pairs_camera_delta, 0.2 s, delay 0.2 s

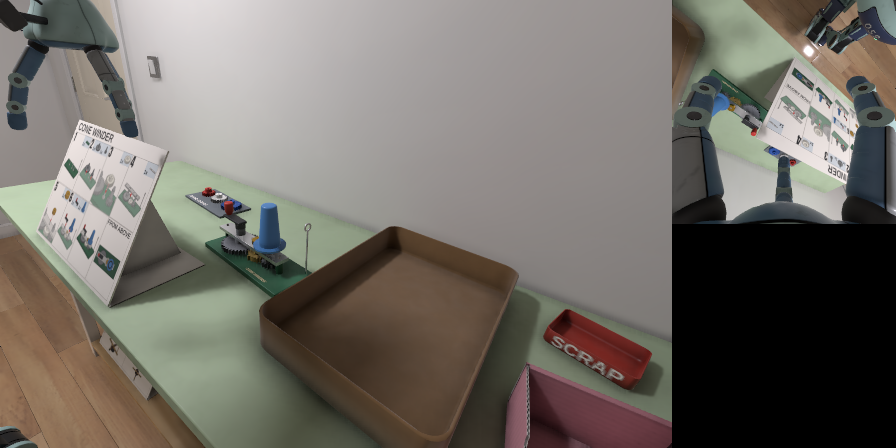R -351 -152 440, -7 90 43, -88 -26 40, 142, tips 0 -82 147, 71 41 147, -71 41 147. Base. Camera 403, 8 -90 -43

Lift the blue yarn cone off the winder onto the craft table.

position x=+1 y=+0 z=+0 rotation rx=+0.0 ry=+0.0 rz=+0.1 | base forward=+43 left=-50 turn_left=+0.0
